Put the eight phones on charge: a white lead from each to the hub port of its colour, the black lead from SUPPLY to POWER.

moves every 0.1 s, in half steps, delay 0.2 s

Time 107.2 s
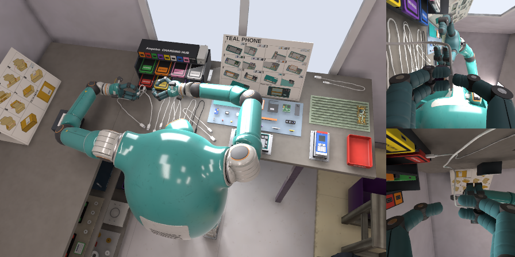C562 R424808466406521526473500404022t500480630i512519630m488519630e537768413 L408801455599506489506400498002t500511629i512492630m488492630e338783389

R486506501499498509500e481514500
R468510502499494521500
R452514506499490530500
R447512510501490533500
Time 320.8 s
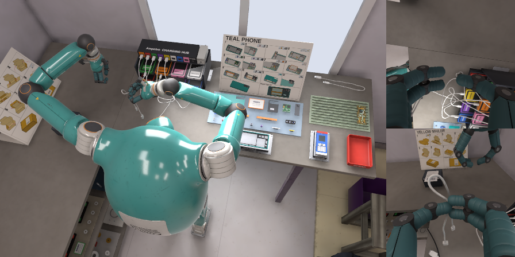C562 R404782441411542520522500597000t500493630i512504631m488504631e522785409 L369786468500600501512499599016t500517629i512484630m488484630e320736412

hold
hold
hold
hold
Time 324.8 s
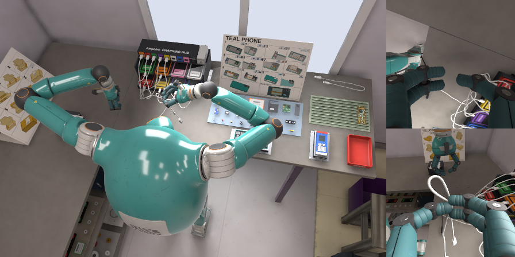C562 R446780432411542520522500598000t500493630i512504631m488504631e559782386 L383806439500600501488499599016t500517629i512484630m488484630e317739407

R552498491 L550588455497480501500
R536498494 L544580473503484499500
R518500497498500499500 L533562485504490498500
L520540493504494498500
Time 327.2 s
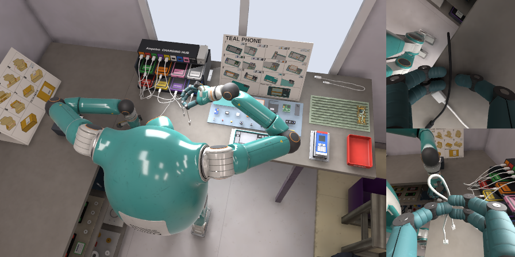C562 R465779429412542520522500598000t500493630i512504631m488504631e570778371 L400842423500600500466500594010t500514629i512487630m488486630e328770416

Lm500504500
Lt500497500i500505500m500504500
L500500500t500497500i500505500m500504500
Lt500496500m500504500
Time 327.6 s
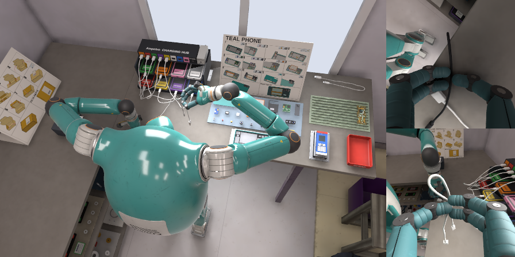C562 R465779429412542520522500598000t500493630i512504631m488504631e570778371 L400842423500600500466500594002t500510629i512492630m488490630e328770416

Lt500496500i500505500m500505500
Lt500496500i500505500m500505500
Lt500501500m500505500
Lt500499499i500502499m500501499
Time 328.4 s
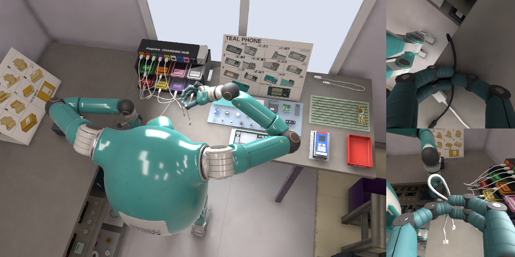C562 R465779428412542520522500598000t500493630i512504631m488504631e570778371 L400842423500600500466500594000t500509630i512496632m488495631e328770416

hold
hold
hold
hold
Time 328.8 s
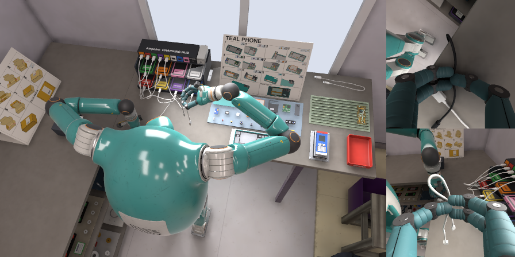C562 R465779428412542520522500598000t500493630i512504631m488504631e570778371 L400842423499600500466500594000t500508630i512496631m488496631e328770416

hold
L500500500i500505497
L500496500
L500492500
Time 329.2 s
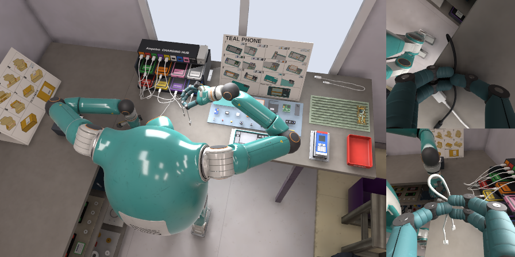C562 R465779428412542520522500598000t500493630i512504631m488504631e570778371 L400842423499600500466500594000t500508630i512496631m488496631e328770416

L500488500
L500490500
L500494500
hold
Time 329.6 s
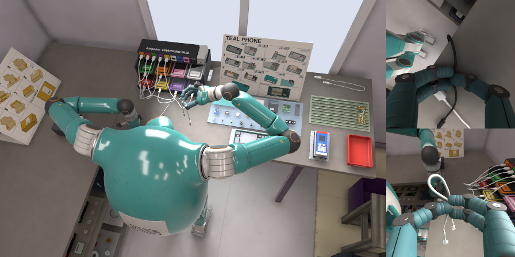C562 R465779428412542520522500598000t500493630i512504631m488504631e570778371 L400840423500600500465500594000t500508630i512496631m488496631e327769416

hold
hold
hold
hold
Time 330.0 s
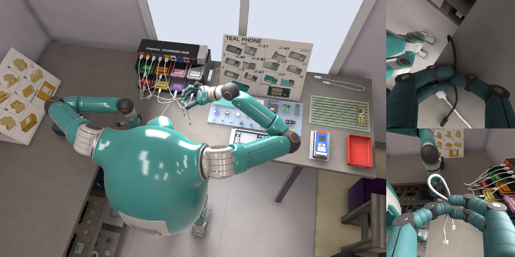C562 R465779428412542520522500598000t500493630i512504631m488504631e570778371 L400840423500600500466500594000t500508630i512496631m488496631e327769416

hold
hold
hold
hold
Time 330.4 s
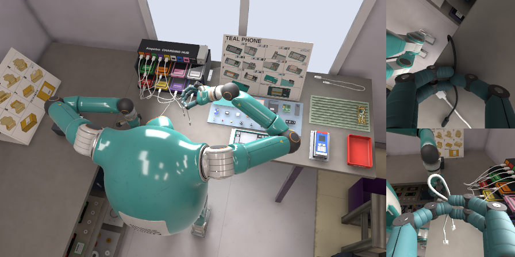C562 R465779428412542520522500598000t500493630i512504631m488504631e570778371 L400840423500600500466500594000t500508630i512496631m488496631e327769416

hold
L499480502
L498458503
L493436508497502501500
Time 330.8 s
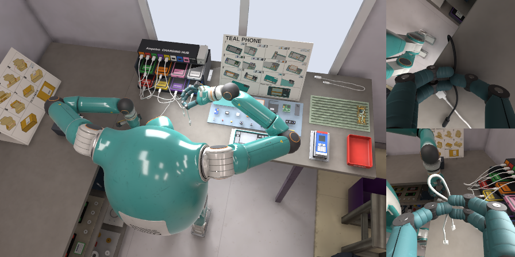C562 R465779428412542520522500598000t500493630i512504631m488504631e570778371 L400840423500600500466500594000t500508630i512496631m488496631e327769416

L488420509494506499500e488436504
L481414512494508499500e480424498
R503502499 L476414513494510499500
R513510494 L470414515497512498500
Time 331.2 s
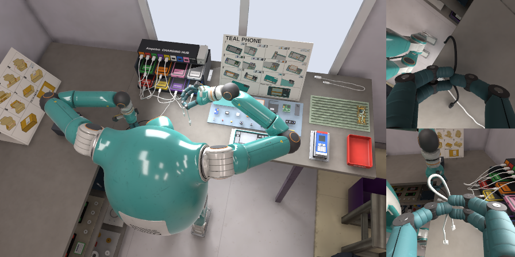C562 R465779428412542520522500598000t500493630i512504631m488504631e570778371 L399826424500600498467502595000t500508630i512496631m488496631e325759417

R527520490 L465416516500512496500
R541534485 L460420516503514495500
R552546482 L457424517506514494500
R547560484499502495500 L454424522508514495500
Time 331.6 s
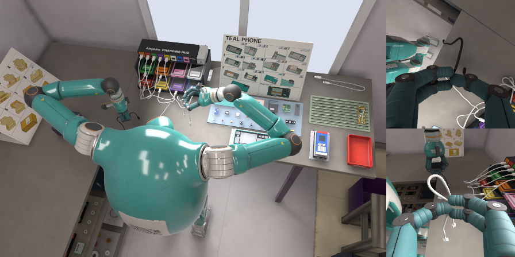C562 R468782427412542520522500598000t500493630i512504631m488504631e572779367 L392807427502600496476504597000t500508630i512496631m488496631e319743411

R528570491497502486500 L452428525507516497500
R499572502495504474500 L451432531502516497500
R473572510492506463500 L448434536499514497500
R457566517487506455500 L448438541499514497500
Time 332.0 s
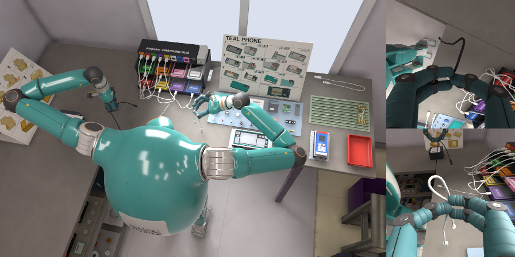C562 R477794424414547520523500597000t500493630i512504631m488504631e574781356 L383790431505600500487500599000t500508630i512496631m488496631e314727397

R451562520485508451500 L448442544501514498500
R448558520485510447500 L450446545501510498500
R445558521484510444500 L451452543501508498500
R445558521483510446500 L462466533501506498500
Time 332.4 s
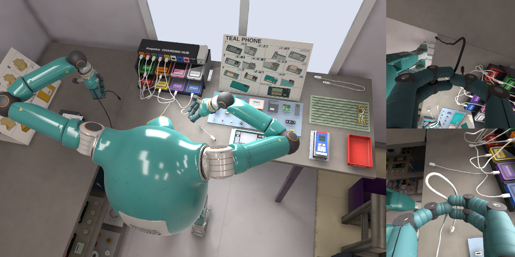C562 R469810427434573518527501596000t500493630i512504631m488504631e568780374 L372776440508600500498500600000t500508630i512496631m488496631e313720389

R447560519482510448500 L474478524500504500500
R447562519483510450500 L488488512
R448562518484508456500 L498496503
R454560514487506464500
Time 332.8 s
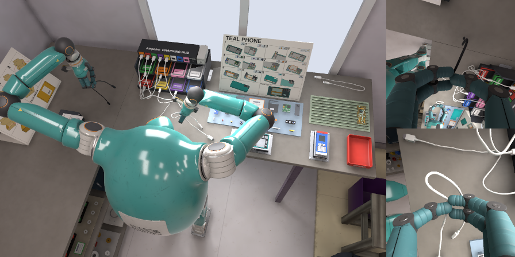C562 R458824432469595511535501594000t500493630i512504631m488504631e546780400 L363768447509600499502500600000t500508630i512496631m488496631e313719389

R461554511490504473500
R469542509495502485500
R480528507499500495500
R489514503
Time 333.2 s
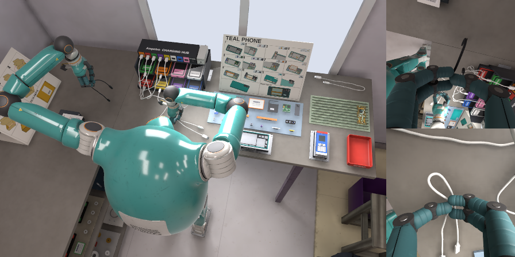C562 R449837435497600501540500592000t500493630i512504631m488504631e521780412 L363768447509600499503500600000t500508630i512496631m488496631e313719389

hold
hold
R500500500
hold
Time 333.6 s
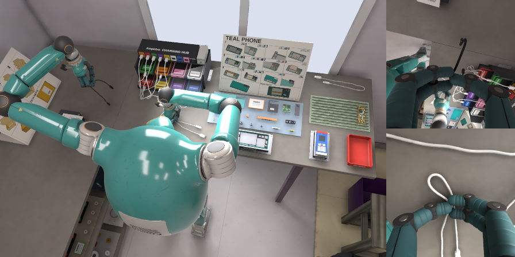C562 R446841436500600500540500592000t500493630i512504631m488504631e517781412 L363768447509600500503500600000t500508630i512496631m488496631e313719389

hold
hold
hold
hold
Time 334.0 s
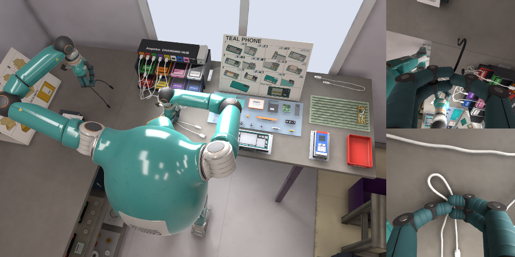C562 R446841436500600500540500592000t500493630i512504631m488504631e517781412 L363768447509600500503500600000t500508630i512496631m488496631e313719389

hold
hold
hold
hold
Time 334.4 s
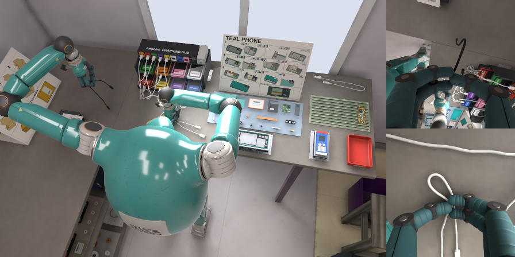C562 R446841436500600500540500592000t500493630i512504631m488504631e517781412 L363768447509600500503500600000t500508630i512496631m488496631e313719389

hold
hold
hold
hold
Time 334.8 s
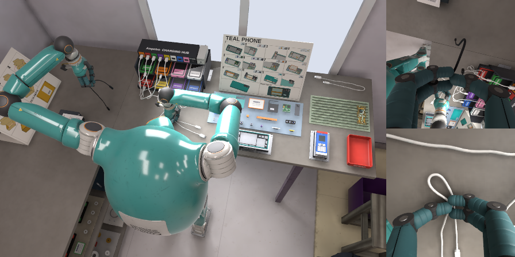C562 R446841436500600500540500592000t500493630i512504631m488504631e517781412 L363768447509600500503500600000t500508630i512496631m488496631e313719389

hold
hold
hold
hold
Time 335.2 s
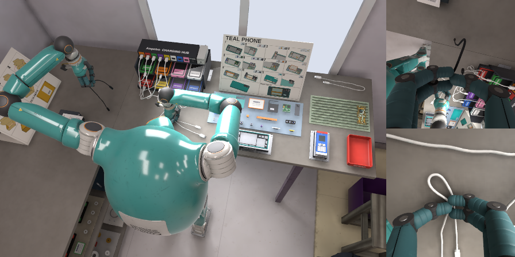C562 R446841436500600500540500592000t500493630i512504631m488504631e517781412 L363768447509600500503500600000t500508630i512496631m488496631e313719389

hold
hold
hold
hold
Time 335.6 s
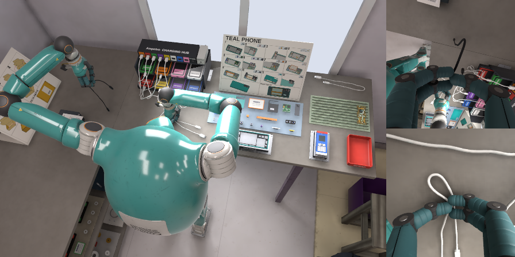C562 R446841436500600500540500592000t500493630i512504631m488504631e517781412 L363768447509600500503500600000t500508630i512496631m488496631e313719389

R500498500 L485512505
Rt500502497i500499498m500499498 L471526510500502500500
Rt500493499i500509500m500509500 L454542514
Rt500485501i500516500m500516500 L442556519501502503500
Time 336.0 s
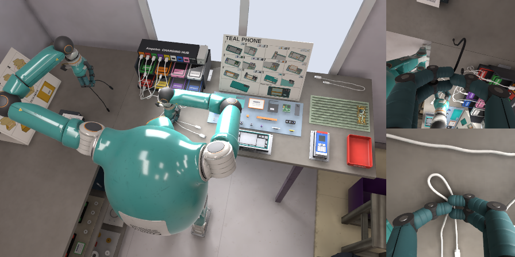C562 R446841436500600500540500592000t500493630i512504631m488504631e517781412 L362769448509600500503500600000t500508630i512496631m488496631e313719389

Rt500485500i500517500m500517500 L437566520501504503500
Rt500490500i500511500m500511500 L438570521501506503500
L441570521501506503500
L443574522501504503500
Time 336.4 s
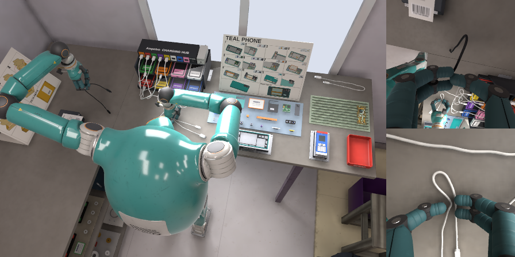C562 R446841436500600500540500592017t500482630i512516631m488516631e517780412 L350780452508600499505500600000t500508630i512496631m488496631e312718386

L445576521500504504500
R500496500 L448578520501506505500
R500482500e500498500 L452580522502506504500
R500466500 L456580523502506504500
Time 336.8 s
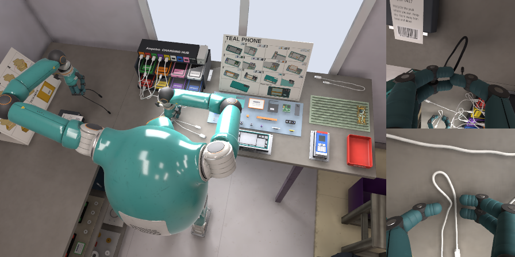C562 R446841436500600500540500592026t500478629i512521631m488521630e517780412 L337796457506600499509501600000t500508630i512496631m488496631e312723389

R500452500 L459582522
R502442501 L462584521501504503500e504544528
R502448501 L463584522500506504500
R500466500 L468582525
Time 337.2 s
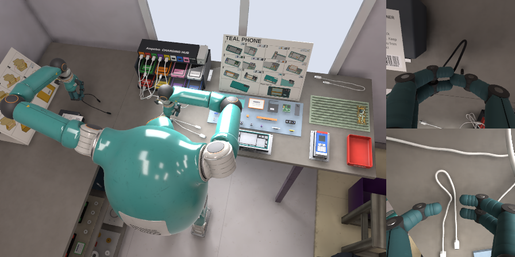C562 R446834436500600500540500592026t500478629i512521631m488521630e517778413 L327814462503600499513500599000t500508630i512496631m488496631e311732394

R500486500498502499500 L472582520501504503500
R499494502 L474568520
R500498500 L482550515502502504500
L488536509
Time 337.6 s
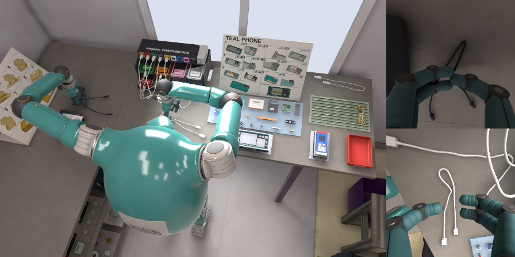C562 R446826436500600500540500592026t500478629i512521631m488521630e517774414 L320833467501600499516501599000t500508630i512496631m488496631e313743400

L495518504
hold
L500502500
hold
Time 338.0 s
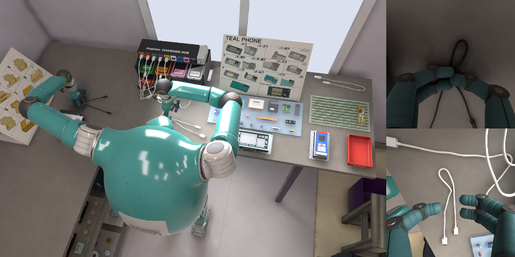C562 R446825436500600500540500591026t500478629i512521631m488521630e517773415 L317841470500600500517500599000t500508630i512496631m488496631e314749403

hold
hold
hold
hold
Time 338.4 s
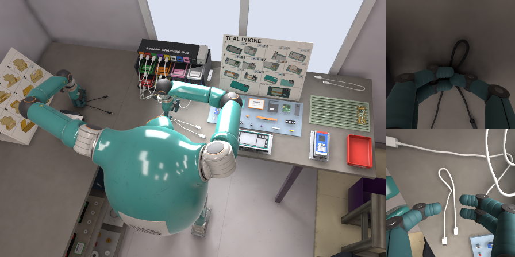C562 R446826436500600500540500591026t500478629i512521631m488521630e517774415 L317841470500600500517500599000t500508630i512496631m488496631e314749403

hold
hold
hold
hold
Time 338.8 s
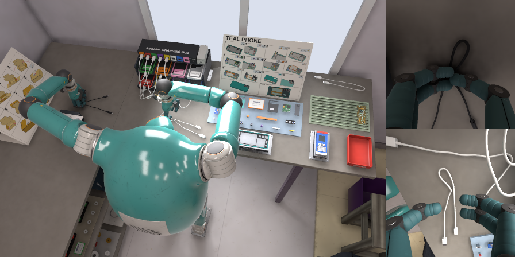C562 R446826436500600500540500591026t500478629i512521631m488521630e517774415 L317841470500600500517500599000t500508630i512496631m488496631e314749403

hold
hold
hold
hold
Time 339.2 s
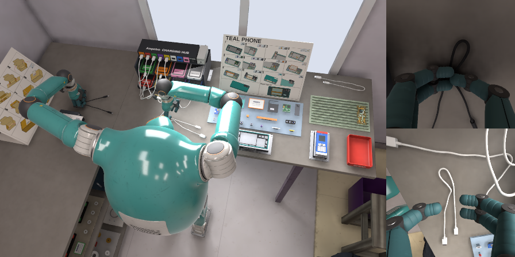C562 R446826436500600500540500591026t500478629i512521631m488521630e517774415 L317841470500600500517500599000t500508630i512496631m488496631e314749403

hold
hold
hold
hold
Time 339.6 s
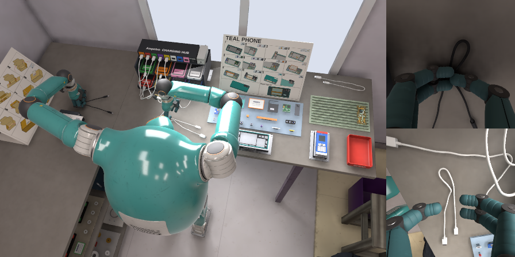C562 R446826436500600500540500591026t500478629i512521631m488521630e517774415 L317841470500600500517500599000t500508630i512496631m488496631e314749403

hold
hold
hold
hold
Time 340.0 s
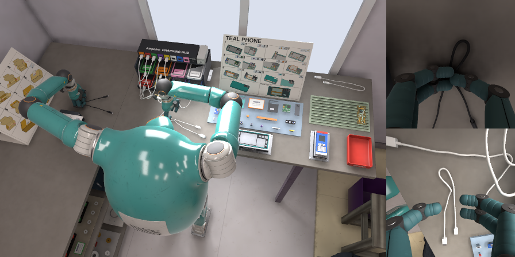C562 R446826436500600500540500591026t500478629i512521631m488521630e517774415 L317841470500600500517500599000t500508630i512496631m488496631e314749403

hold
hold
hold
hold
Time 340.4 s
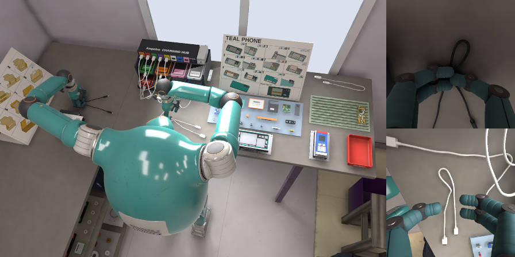C562 R446826436500600500540500591026t500478629i512521631m488521630e517774415 L317841470500600500517500599000t500508630i512496631m488496631e314749403

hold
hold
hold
R511486497500506500500t500503500i500497500m500498500 L500500500
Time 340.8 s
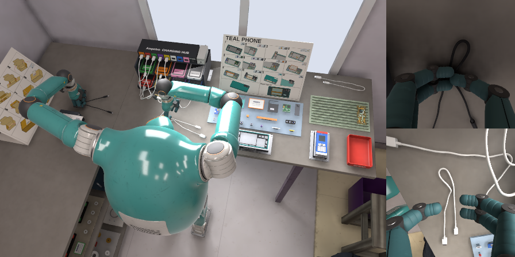C562 R446826436500600500540500591026t500478629i512521631m488521630e517774415 L317841470500600500517500599000t500508630i512497631m488496631e314749403

R526468492500512500500t500506500i500495500m500495500 L500498500t500498497i500501498m500500498
R545448487500524500500i500495500e548466505 Lt500506499i500492500m500491500
R562434481500538500500i500496500m500495500e567440505 Lt500513500i500484500m500484500
R584430476500554500500t500500499i500499499m500499499e587434491 Lt500514501i500483501m500483501
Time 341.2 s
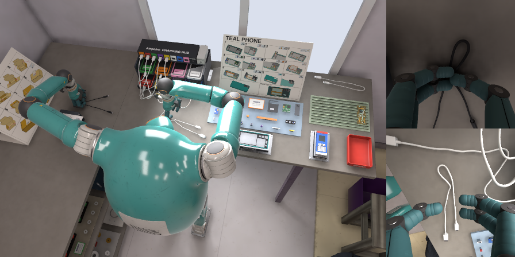C562 R449822435500600500544500590022t500480629i512519631m488520630e520772414 L317840470500600500517500599000t500508630i512496631m488496630e314749403

R601432474498564499500t500501500i500499500m500498500e599426475 Li500484501
R611448473498572499500t500499500i500498500e604440459 L500500500i500492500m500495500
R612460476498576499500t500501499i500497499m500497499 Li500498500
R611476478498576499500t500501500i500499500m500499500
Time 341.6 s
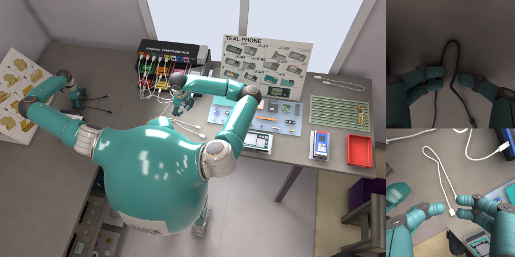C562 R466808430500600501574500567015t500483629i512516630m488516630e538758412 L317840470500600500517500599023t500520630i512481631m488480631e314749403

R609484481498576499500 L500496500
R609488481498576499500t500500501m500501501 L500480500
R605490481498574499500 L500462500
R605490481498574499500i500501500 L500442500
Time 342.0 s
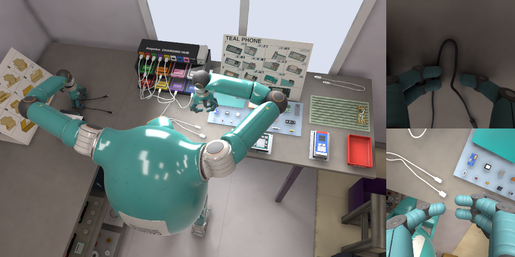C562 R491801425500600501599500515013t500484629i512514630m488514630e560752398 L317840470500600500517500599026t500522629i512479631m488479630e314749403

R606490482500576500500 L500432500
R609490481501576498500 L499440502
R612490481498576499500 L499458502
R616490481498574499500 L500480500
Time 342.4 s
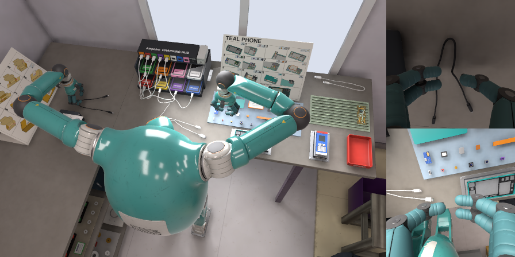C562 R514799421500600500591501459014t500484630i512515630m488515631e575747377 L317828470500600500517500599026t500522630i512479631m488479630e313742401

R621490481498574499500
R619488480501566498500
R613488479501558498500
R596490483500544500500
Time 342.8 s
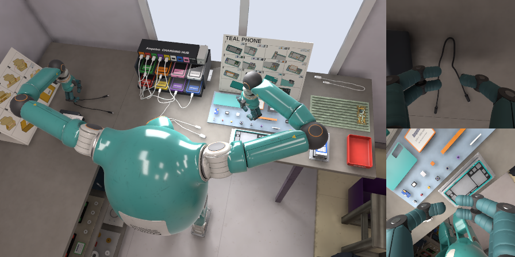C562 R540796416500600500553500415014t500484630i512515630m488515631e582737355 L317823470500600500517500599026t500522630i512479631m488479630e313740400

R580494487500532500500
R557496490498520499500
R538496495498512499500
R520498498501506498500
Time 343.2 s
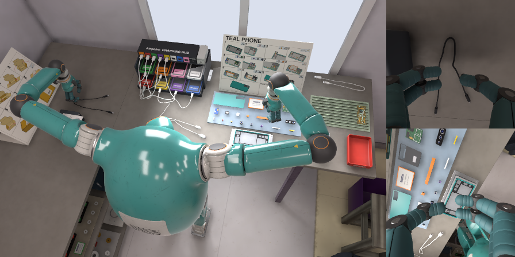C562 R562794412500600500521500402014t500484630i512515630m488515631e582728340 L317823470500600500517500599026t500522630i512479631m488479630e313740400

R505500499501502498500
hold
hold
hold
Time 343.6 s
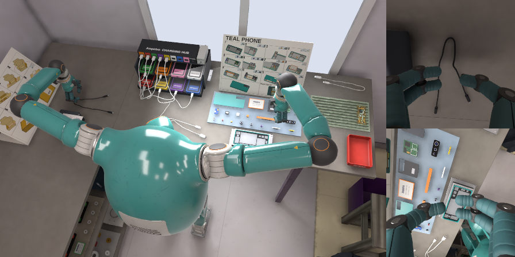C562 R567794411500600500515500401014t500484630i512515630m488515631e582727338 L317823470500600500517500599026t500522630i512479631m488479630e313740400

hold
hold
hold
hold
